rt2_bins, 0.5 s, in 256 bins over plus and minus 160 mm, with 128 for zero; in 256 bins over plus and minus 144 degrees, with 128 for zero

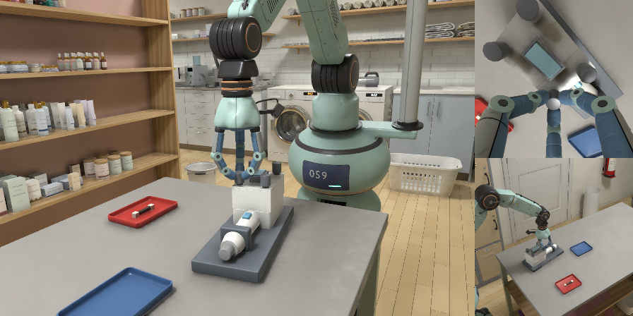R 519 -46 934, 1 0 -100, 91 41 0, 14, tips 0 -15 145, 13 8 145, -13 7 145. Base. Camera 1119 284 1145, -84 -47 -26, -48 88 -3

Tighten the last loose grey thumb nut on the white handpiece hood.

0 128 128 128 128 128 72 255 128 128 128 128 128 128 128 128 128 128 128 128
